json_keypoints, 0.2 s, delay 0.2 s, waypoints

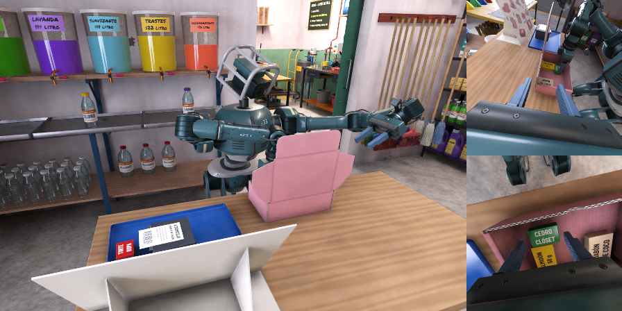R 412 -18 909, 0 1 -100, -2 100 1, 76. L 506 272 1096, 3 -87 -49, -100 -3 -1, 50. Base. Camera 1210 -424 1429, -87 27 -40, 30 95 0
{"right": {"points": [411.6, -19.2, 1028.6, 412.7, -66.3, 908.3, 410.7, 29.6, 908.9]}, "left": {"points": [501.9, 376.4, 1155.3, 470.6, 270.8, 1096.2, 540.5, 273.0, 1096.7]}, "base": [0.0, 0.0, 0.000]}

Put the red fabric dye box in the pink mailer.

{"right": {"points": [419.8, -60.2, 1093.6, 416.2, -108.3, 973.7, 425.9, -13.0, 973.4]}, "left": {"points": [500.5, 376.4, 1155.9, 469.9, 270.6, 1096.8, 539.8, 273.3, 1097.2]}, "base": [-0.1, 0.0, 0.000]}
